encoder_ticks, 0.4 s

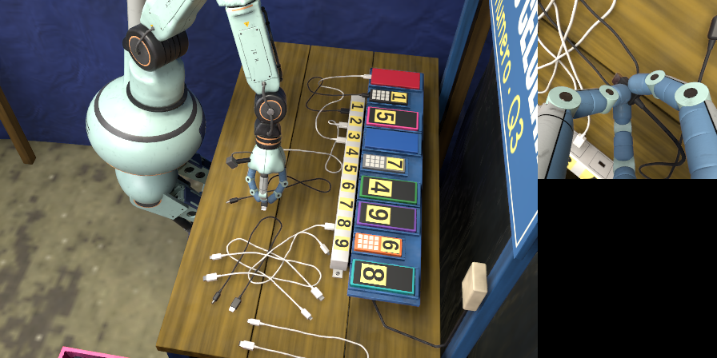R joints 50 21 129 -42 18 -82, 185 -378 73, -12 -36 -93, 27 88 -38, 6, tips 0 -5 141, 14 2 144, -13 2 144. Torso joints 243. Base. Camera 81 -1226 1232, 8 61 -78, 99 -15 -1
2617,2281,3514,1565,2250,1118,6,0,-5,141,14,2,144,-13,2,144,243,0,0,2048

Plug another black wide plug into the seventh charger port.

2635,2279,3542,1509,2120,981,0,0,-4,140,-3,-1,136,3,-1,136,243,0,0,2048
